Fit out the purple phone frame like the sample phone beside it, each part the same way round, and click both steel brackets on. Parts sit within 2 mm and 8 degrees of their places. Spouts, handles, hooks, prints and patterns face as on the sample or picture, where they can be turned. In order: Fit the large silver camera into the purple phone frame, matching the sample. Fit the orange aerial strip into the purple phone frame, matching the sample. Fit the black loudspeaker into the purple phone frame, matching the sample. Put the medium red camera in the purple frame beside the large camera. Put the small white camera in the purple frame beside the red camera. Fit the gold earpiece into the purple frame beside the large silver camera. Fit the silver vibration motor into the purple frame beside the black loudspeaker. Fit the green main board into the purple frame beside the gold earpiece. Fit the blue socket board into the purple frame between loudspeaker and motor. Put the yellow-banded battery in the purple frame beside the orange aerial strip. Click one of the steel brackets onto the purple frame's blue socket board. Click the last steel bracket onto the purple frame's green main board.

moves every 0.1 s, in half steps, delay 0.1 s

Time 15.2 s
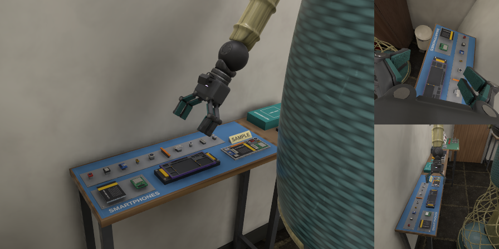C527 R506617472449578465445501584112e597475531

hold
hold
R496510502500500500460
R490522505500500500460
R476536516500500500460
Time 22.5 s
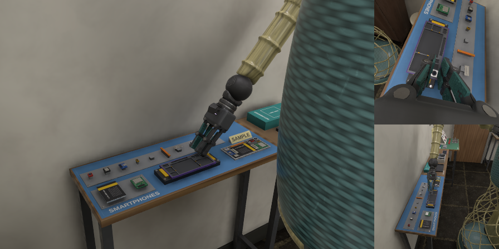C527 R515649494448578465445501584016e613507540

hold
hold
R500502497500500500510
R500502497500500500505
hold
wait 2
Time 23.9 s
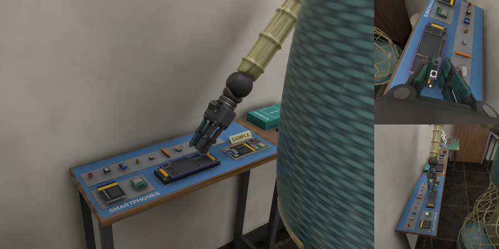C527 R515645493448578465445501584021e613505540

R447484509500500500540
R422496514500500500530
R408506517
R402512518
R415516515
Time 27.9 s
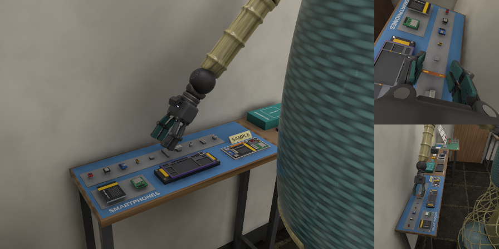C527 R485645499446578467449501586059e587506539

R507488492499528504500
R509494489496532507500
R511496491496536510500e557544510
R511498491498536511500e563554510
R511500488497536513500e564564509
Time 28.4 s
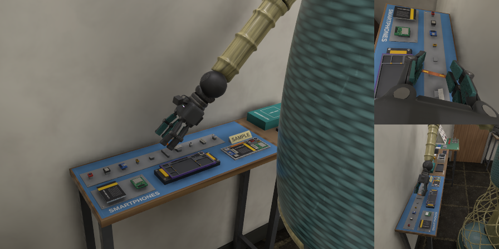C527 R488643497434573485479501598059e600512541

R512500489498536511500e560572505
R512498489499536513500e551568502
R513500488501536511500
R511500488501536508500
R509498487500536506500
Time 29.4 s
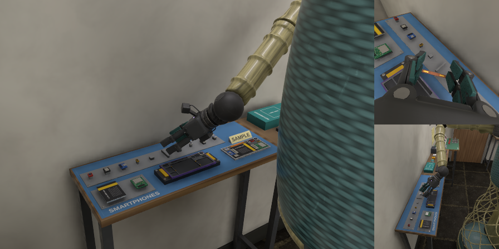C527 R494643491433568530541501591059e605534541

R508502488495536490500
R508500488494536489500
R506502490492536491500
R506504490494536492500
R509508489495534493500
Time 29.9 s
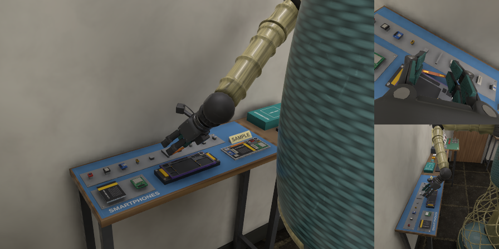C527 R496643489452575545570501572059e593537541

R508512491495530496500
R507516492497524497500
R505516494498516499500
R501514496500508500500
R500510500
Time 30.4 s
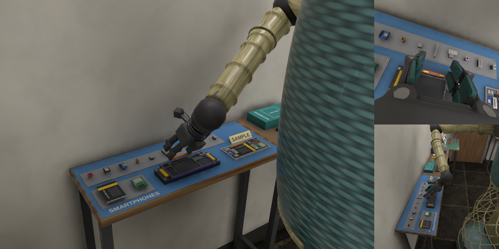C527 R498647487465578552584501555059e584543539

R499506502
R500502500
hold
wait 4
R500500497
hold
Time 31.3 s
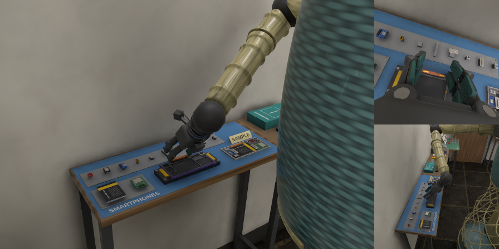C527 R498648487466578553584501554059e583544538

R500500497
R500502497
R500504497
R498504499
R498504499
hold
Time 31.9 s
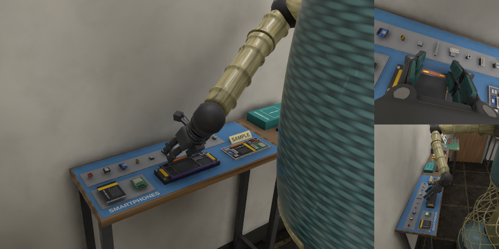C527 R498649486466578553584501554059e583545538

R501502498
hold
hold
R500500500
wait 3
R500500500500500500510
R498500499500500500505
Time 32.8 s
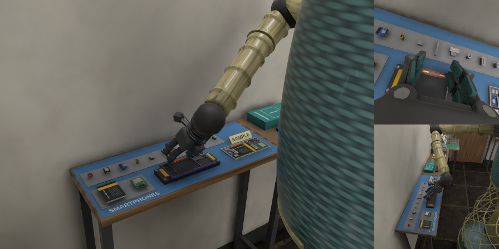C527 R498649486466578553584501554059e583545538

hold
R500500500
hold
hold
R498496499
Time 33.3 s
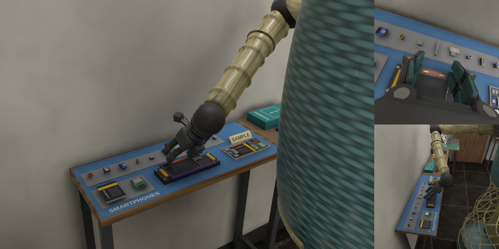C527 R498649486466578553584501554064e583545538

R498490499
R498482499
R500476500
R491474498500500500468
R478474494
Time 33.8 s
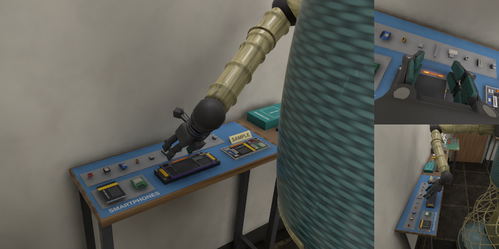C527 R498645486465578552584501554064e583543539

R458480490
R435488486
R418494481502502501500
R411498477
R406498476
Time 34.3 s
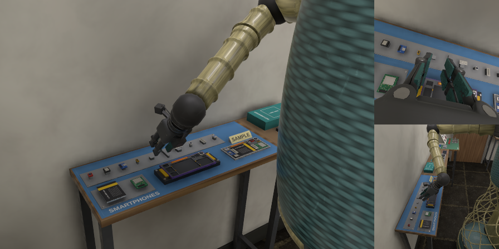C527 R482641483466577553585501553032e571542536

R408498478501500498500
R408500478
R408504478
R409508479
R414516480
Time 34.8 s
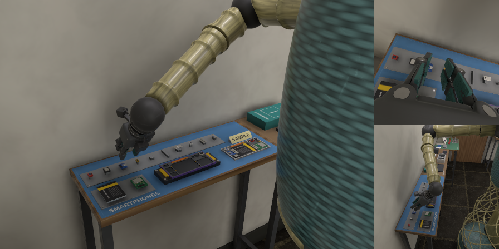C527 R454643476467577554585500553032e545544525

R432520483
R452520488
R471518493
R489514498500500500500
R497510500
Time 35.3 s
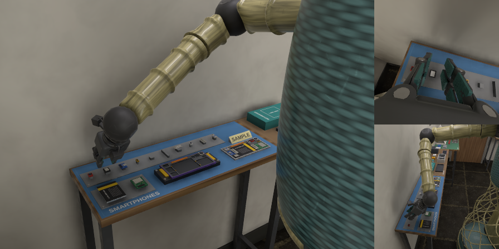C527 R442648474467577554585499553032e536548519

hold
R501502498
hold
hold
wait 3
R498502499500500500494
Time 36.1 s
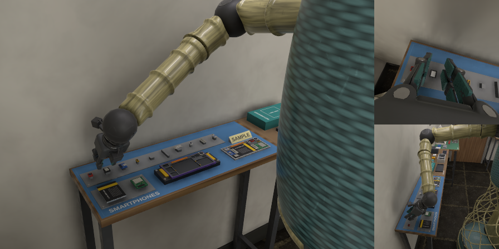C527 R442648474467577554585499553032e536549519

R498506499
R501510498
R500510500502498501500
R500508500
R500506500
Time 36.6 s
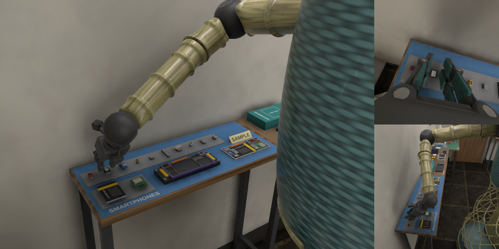C527 R442651474466577554584500554026e536550519

hold
hold
R500500500500500500488
hold
hold
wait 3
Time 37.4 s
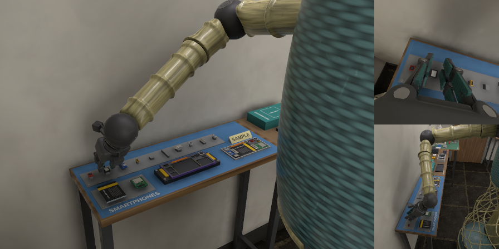C527 R442651474466577554584500554024e536550518

hold
hold
R498500499500500500495
hold
hold
hold
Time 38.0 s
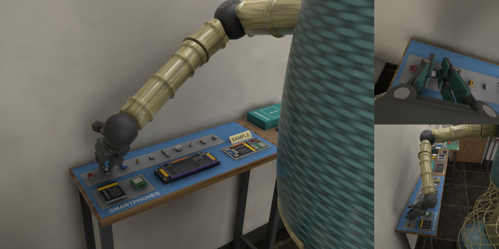C527 R442651473466577554584500554017e536550518

R501494498
R501486498
R500476500
R503470500
R507468498500494500500
R513470498500488500500
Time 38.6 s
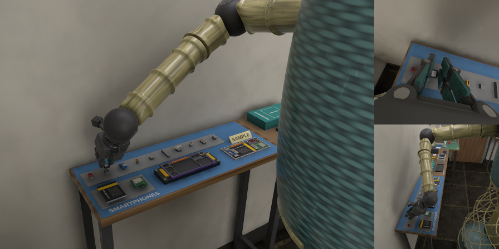C527 R442647473466577554584500554017e536547519

R524478497500480500500e534478525
R532486494500472500500e544482528
R538494493500468500500
R538498493500464500500
R539500495500464500500
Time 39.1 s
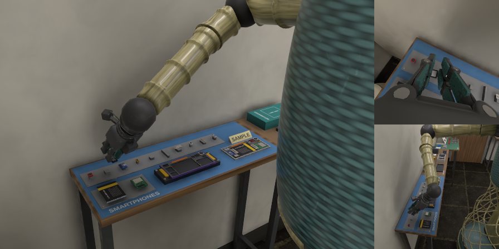C527 R450642472454577544569500572017e548540527

R541500493500464500500
R541500493498464499500
R541500493498464499500
R541502493500464500500
R541500493500464500500
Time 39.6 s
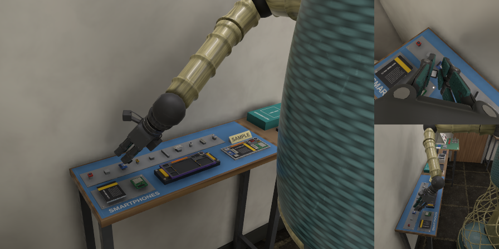C527 R461642470442577526540500591017e563535534

R541500493500464500500
R541500493500464500500
R539500492498464499500
R541500493498464499500
R542500492500464500500
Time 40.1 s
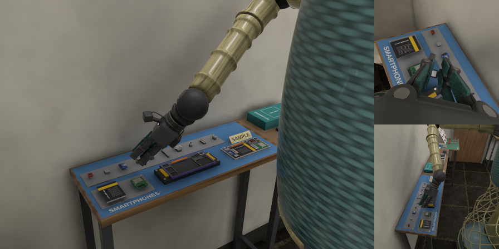C527 R471642469436577507511500599017e575529538

R542500492500464500500
R541500493498464499500
R541500493498464499500
R541502493501464498500
R541504493501464498500
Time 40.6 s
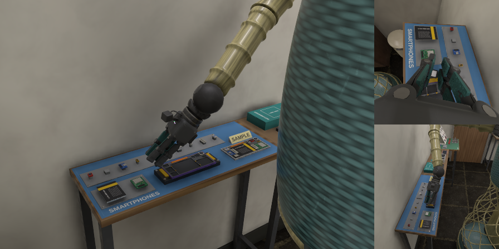C527 R483642467438577485477501597017e586521540

R538508493498466499500
R535514493498470499500
R527516497501476498500
R517516496501484498500
R508514497500492500500
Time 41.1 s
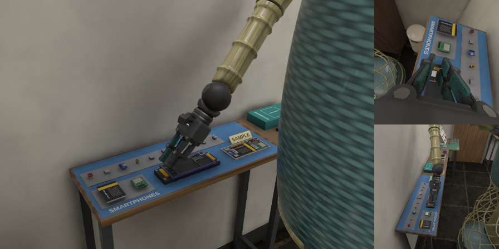C527 R493644465445577467450501586017e587513540

R501510498
R500506500
hold
hold
hold
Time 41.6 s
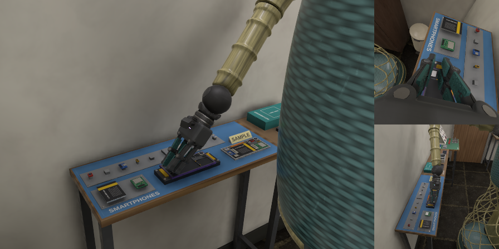C527 R494647465446577465447501584017e587515540

hold
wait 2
R500502497
R500504497
R500506500
R500506500
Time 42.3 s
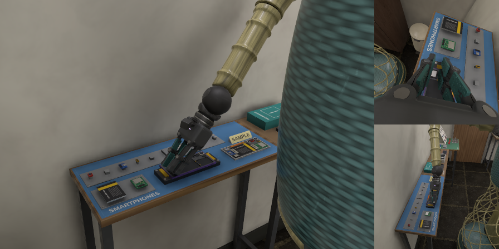C527 R494647465446577465447501585017e587515540

R498506499
R498504499
R500502500
R500502500
hold
hold
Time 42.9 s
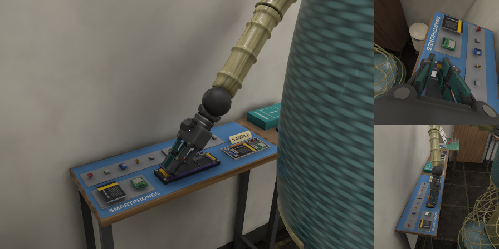C527 R494649465446577465447501585017e587517540

hold
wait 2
R501500498500500500510
R501500498500500500505
hold
R501500498
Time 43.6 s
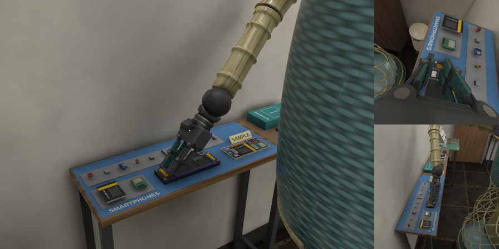C527 R494649465446577465447500585022e587517540

R500498497
R498492499
R498484499
R498476499
R490472499500498500507
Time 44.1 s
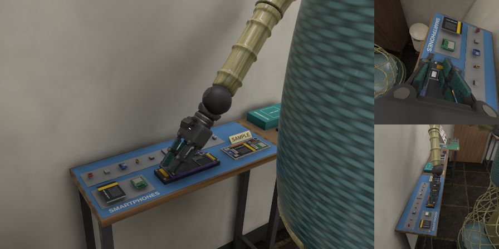C527 R494646465446577465447500585022e587514540

R474472499
R450480499
R428490498
R409494500
R399496499
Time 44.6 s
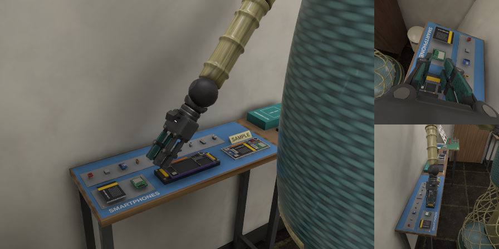C527 R481641464446577465446501584029e577509538

R395498498
R395498498500502500500
R397500500
R398504498
R401510498
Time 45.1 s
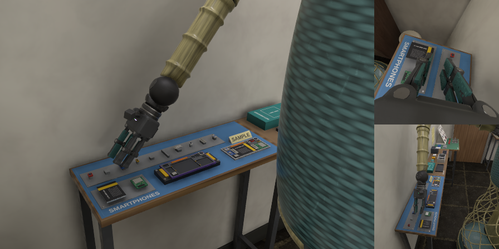C527 R453641465446577465446501584029e552506529

R403516498
R419520498
R443520501
R469516502
R489514501
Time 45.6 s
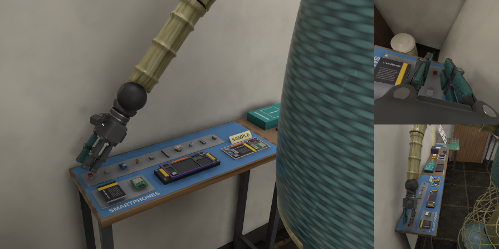C527 R431646464447577465446501584029e533509518

R497508500
R500504500
hold
R503500500501500498500
R500500500
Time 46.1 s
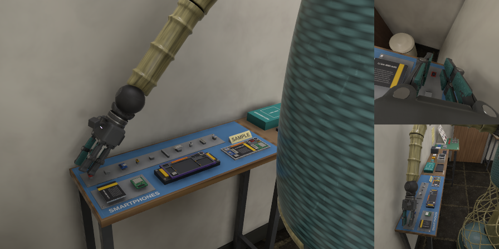C527 R431648464446577465446501584029e532511518

hold
hold
hold
R500502500500500500492
R500508500
R498512499
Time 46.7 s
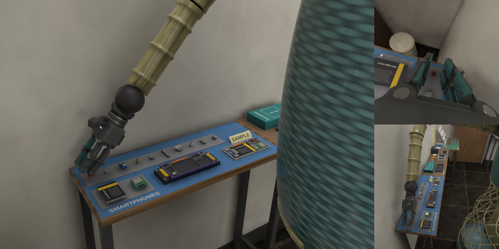C527 R431648464447577465446501584029e531511517

R498512499502502501500
R500510500
R503506500
R500504500
hold
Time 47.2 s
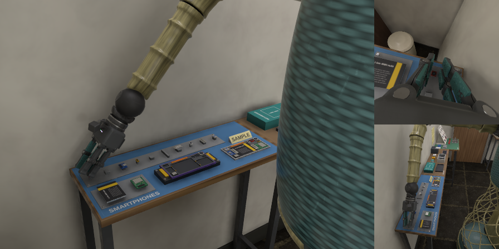C527 R431651464446577466447500585021e531514518

hold
R500498500500500500488
hold
R501500498
hold
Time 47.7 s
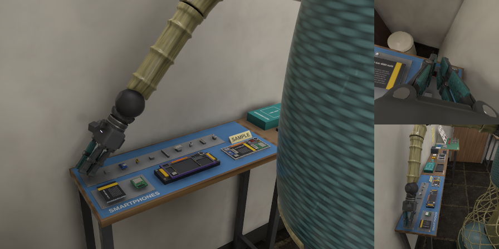C527 R430651465446577466447500585012e531514518

hold
R500500500500500500496
hold
hold
R500494500
R500486500
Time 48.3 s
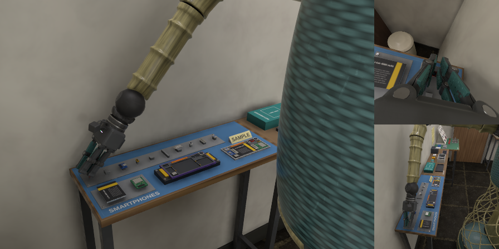C527 R431651464446577466447500585012e531514518

R500476500
R503470500
R516468503
R533468508
R558476519
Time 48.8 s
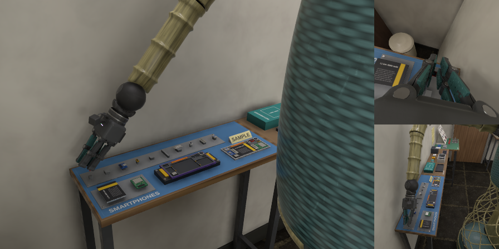C527 R432645465446577467447500585012e533508518

R578484526
R591494529
R596500531
R597502532498498499500
R597500532
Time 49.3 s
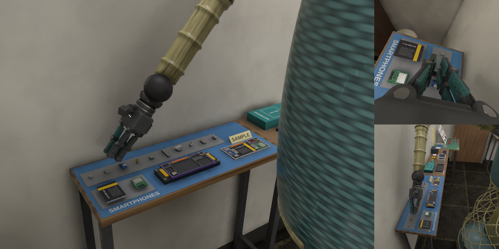C527 R453641472446577467447500585012e553505529

R598500530
R598502530
R597500532
R597500532
R598504530
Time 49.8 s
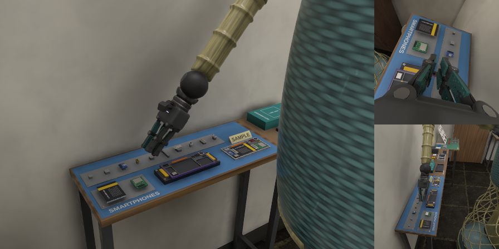C527 R480641481446577466447500585012e579504537

R596506531
R591512529
R584516529
R564518521
R542520513
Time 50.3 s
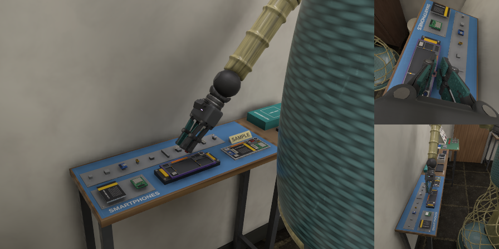C527 R506643489446577466447501585012e604504540

R519516506
R506512502
hold
R498502499
hold
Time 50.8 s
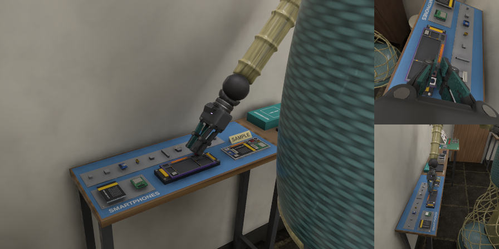C527 R512647491446577465447501585012e609506540

hold
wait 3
R500502500
hold
R498504499
R498504499
